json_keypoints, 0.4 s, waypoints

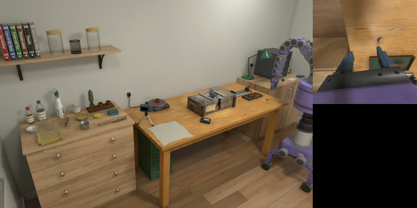R 448 -94 129, 0 0 -100, 0 100 0, 68. Base. Camera -589 2520 1089, 70 -58 -43, -64 -77 0
{"arm": {"points": [447.7, -94.3, 248.8, 447.9, -138.4, 128.8, 448.2, -50.4, 128.8]}, "base": [0.0, 0.0, 0.000]}

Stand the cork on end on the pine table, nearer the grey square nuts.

{"arm": {"points": [456.5, -29.4, 194.7, 456.9, -70.5, 74.4, 457.2, 13.5, 75.0]}}
